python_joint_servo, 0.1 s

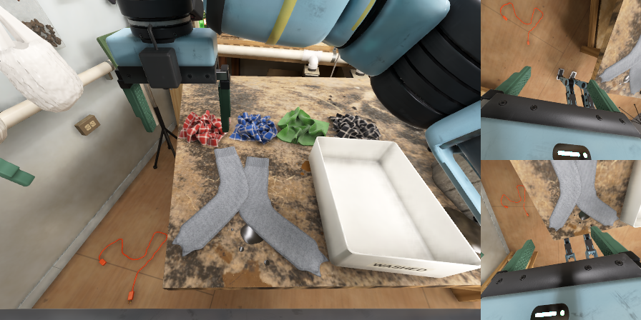R joints 133 -4 -74 77 -75 108 -95, 423 85 313, 0 0 -100, 0 -100 0, 110. L joints 64 94 -22 117 107 -94 32, 374 445 215, 11 -18 -98, 7 -98 19, 110. Torso joints 425. Base. Head 0 47. Camera 183 0 484, 68 0 -73, 0 -100 0
right.servo_j([2.314, -0.064, -1.289, 1.336, -1.315, 1.886, -1.655])
right.gripper.move(0.110)
left.servo_j([1.124, 1.637, -0.381, 2.034, 1.873, -1.646, 0.554])
left.gripper.move(0.110)
torso.move(0.425)
base.move(0.000, 0.000, 0.000)
head.move(0.000, 0.821)

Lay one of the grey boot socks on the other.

right.servo_j([2.310, -0.063, -1.290, 1.338, -1.315, 1.884, -1.655])
left.servo_j([1.243, 1.477, -0.518, 1.984, 1.762, -1.649, 0.574])
torso.move(0.426)
head.move(0.000, 0.823)
